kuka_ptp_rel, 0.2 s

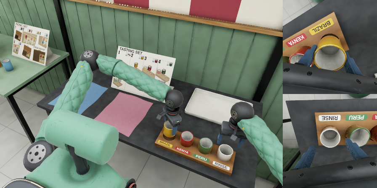R joints 114 81 -96 127 -76 102 -145, 550 -443 133, 0 0 -100, -21 98 0, 82. L joints 110 16 -95 115 107 -82 58, 550 -149 92, 0 0 -100, 64 77 0, 67. Torso joints 490. Base. Camera -196 -357 971, 68 35 -64, 45 -89 -1

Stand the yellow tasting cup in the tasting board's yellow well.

L: PTP_REL {A1 -0.72, A2 -0.07, A3 -0.58, A4 0.10, A5 -0.96, A6 0.46, A7 0.11}
L: GRIP(58.0)
